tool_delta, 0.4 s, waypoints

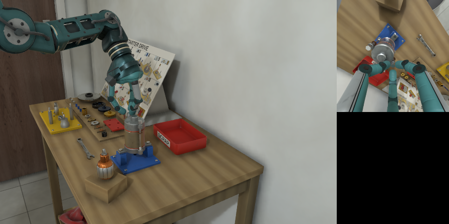R -109 334 810, 5 100 5, -70 0 71, 14, tips 0 -15 153, 13 8 152, -13 8 152. Base. Camera 494, 1 39 92, 100 -2 0

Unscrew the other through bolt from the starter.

R499500503500500590494t500505500i496498500m504498500 B500500499
